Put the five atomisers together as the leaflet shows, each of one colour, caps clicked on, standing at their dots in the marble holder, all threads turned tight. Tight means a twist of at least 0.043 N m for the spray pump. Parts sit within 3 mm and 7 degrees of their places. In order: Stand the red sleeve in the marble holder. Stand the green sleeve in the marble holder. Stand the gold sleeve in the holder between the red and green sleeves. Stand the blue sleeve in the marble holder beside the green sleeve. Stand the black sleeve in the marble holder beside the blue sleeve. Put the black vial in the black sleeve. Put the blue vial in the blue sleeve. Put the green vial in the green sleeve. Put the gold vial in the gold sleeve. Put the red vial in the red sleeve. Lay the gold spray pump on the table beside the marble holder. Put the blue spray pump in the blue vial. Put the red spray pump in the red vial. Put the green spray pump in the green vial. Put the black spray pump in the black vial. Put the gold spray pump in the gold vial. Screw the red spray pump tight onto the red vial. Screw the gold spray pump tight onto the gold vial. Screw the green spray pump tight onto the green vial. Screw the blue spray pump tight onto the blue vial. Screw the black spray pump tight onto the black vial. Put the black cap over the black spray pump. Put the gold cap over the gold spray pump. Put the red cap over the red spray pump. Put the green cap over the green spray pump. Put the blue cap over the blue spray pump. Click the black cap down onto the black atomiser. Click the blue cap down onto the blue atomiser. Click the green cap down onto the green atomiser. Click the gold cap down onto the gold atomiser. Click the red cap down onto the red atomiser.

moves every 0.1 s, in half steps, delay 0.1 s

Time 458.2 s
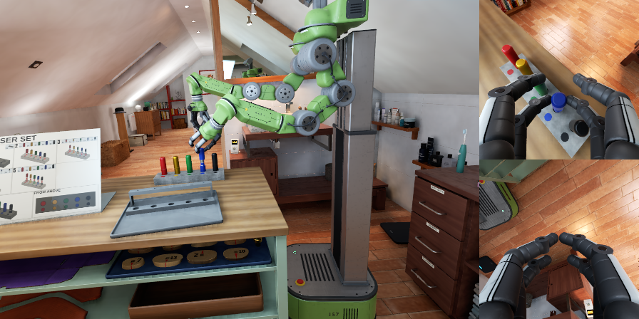C514 R443545629502599510409497542000t518492646i518508647m482520647r482480647e517500618 L453555533444567549566501575037t518526647i518473647m482483647r482518648e562533515

L502522500
L502512500
L502504500
hold
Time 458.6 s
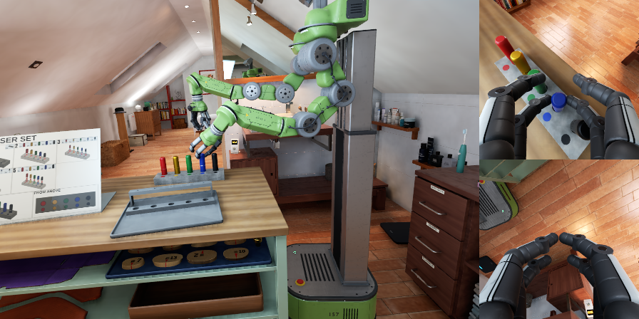C514 R443545629502599510409497542000t518492646i518508647m482520647r482480647e517500618 L453560533444567549566501575037t518526647i518474647m482483647r482518648e563534515

hold
hold
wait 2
L502500500
hold
